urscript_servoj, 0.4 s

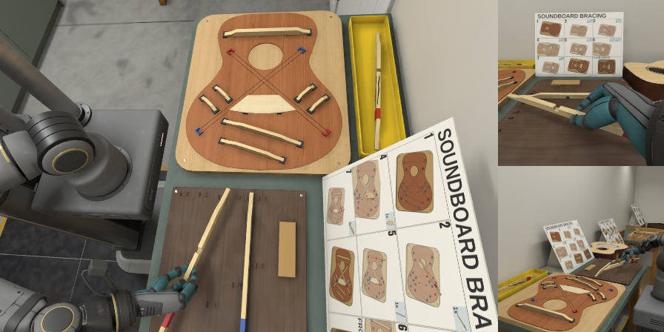R joints 137 69 86 121 -19 43 -14, 328 -223 45, 24 66 -71, 94 -33 0, 0, tips 13 31 105, 13 49 105, 5 37 60. Torso joints 498. Base. Camera 506 -247 641, -11 38 -92, 99 6 -10
servoj([2.3919, 1.2037, 1.5052, 2.1098, -0.3393, 0.7576, -0.2378])
rq_move(255)
set_thumb([0.013, 0.031, 0.105])
set_index([0.013, 0.049, 0.105])
set_middle([0.005, 0.037, 0.060])
set_torso([0.498])
set_base([0.000, 0.000, 0.0000])

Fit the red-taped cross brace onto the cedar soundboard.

servoj([2.3849, 1.1997, 1.5301, 2.1215, -0.3364, 0.7683, -0.2235])
set_thumb([0.013, 0.033, 0.104])
set_index([0.013, 0.047, 0.105])
set_base([0.000, 0.000, 0.0003])
